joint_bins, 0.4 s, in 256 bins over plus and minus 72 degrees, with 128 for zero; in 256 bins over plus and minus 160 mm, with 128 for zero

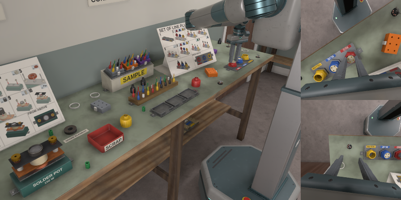R joints 99 97 -117 129 -103 76 -140, 339 -520 126, 0 0 -100, 12 99 0, 62. L joints 69 -16 -101 96 69 -87 90, 342 -229 53, 0 0 -100, 40 92 0, 32. Torso joints 776. Base. Camera -319 1212 651, 60 -61 -52, -72 -70 0

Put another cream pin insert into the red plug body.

128 128 128 128 128 128 128 124 128 128 128 128 128 128 128 93 128 128 128 128
